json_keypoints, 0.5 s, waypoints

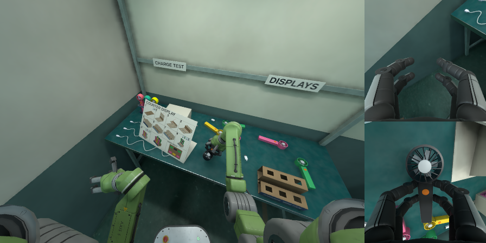R 544 -201 80, 19 19 -96, 61 75 27, 23, tips 19 -19 145, 18 20 146, -18 20 146, -18 -19 146. L 322 339 210, 28 77 -58, 59 -61 -53, 45, tips 18 30 147, 18 -31 147, -18 -31 147, -18 31 147. Base. Camera 114 -1 765, 71 -1 -70, -2 -100 0
{"right": {"points": [520.4, -224.0, 196.0, 530.5, -217.4, 74.7, 556.7, -185.3, 86.3], "thumb": [18.8, -19.0, 145.4], "index": [18.4, 20.0, 146.0], "middle": [-18.4, 20.2, 145.6], "ring": [-18.4, -18.8, 145.6]}, "left": {"points": [288.3, 247.1, 279.3, 340.6, 319.6, 193.0, 302.5, 359.1, 227.3], "thumb": [18.4, 30.2, 146.8], "index": [18.4, -30.6, 146.7], "middle": [-18.4, -31.0, 146.8], "ring": [-18.4, 30.5, 146.5]}, "base": [0.0, 0.0, 0.000]}

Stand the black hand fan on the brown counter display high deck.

{"right": {"points": [420.3, -369.6, 220.2, 478.9, -318.4, 127.7, 500.0, -316.5, 146.5], "thumb": [18.7, 12.4, 128.3], "index": [18.4, -24.7, 117.6], "middle": [-18.4, -23.2, 118.2], "ring": [-18.4, 24.8, 117.5]}, "left": {"points": [287.9, 246.6, 279.7, 340.2, 319.0, 193.3, 302.2, 358.5, 227.7], "thumb": [18.4, 30.3, 146.9], "index": [18.4, -30.4, 147.0], "middle": [-18.4, -31.4, 147.2], "ring": [-18.4, 30.4, 146.6]}, "base": [0.0, -0.2, 0.000]}
